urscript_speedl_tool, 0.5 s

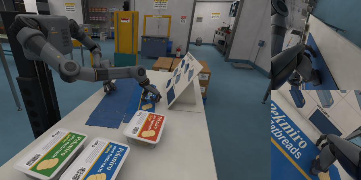R 106 471 849, -10 100 -1, 99 10 6, 31, tips 17 16 108, 27 83 111, 6 44 75, -13 41 67. L -143 470 984, 53 82 -21, 22 11 97, 27, tips 15 -16 107, 27 -76 108, 6 -44 75, -13 -40 67. Base. Camera 476, 1 42 91, 100 -3 0

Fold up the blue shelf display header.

speedl(in_tool([0.002, -0.011, -0.013, 0.00, 0.00, 0.00]), a=5) # right
rq_move(208) # right
set_thumb([0.000, 0.000, 0.000]) # right
set_index([-0.002, -0.017, -0.006]) # right
set_middle([0.000, 0.000, 0.000]) # right
set_ring([0.000, 0.000, 0.000]) # right
speedl(in_tool([-0.001, 0.001, 0.000, 0.00, 0.00, 0.00]), a=5) # left
rq_move(172) # left
set_thumb([0.007, 0.001, 0.002]) # left
set_index([0.000, -0.002, 0.000]) # left
set_middle([0.000, 0.000, 0.000]) # left
set_ring([0.000, 0.000, 0.000]) # left
set_base([0.000, 0.000, 0.000])
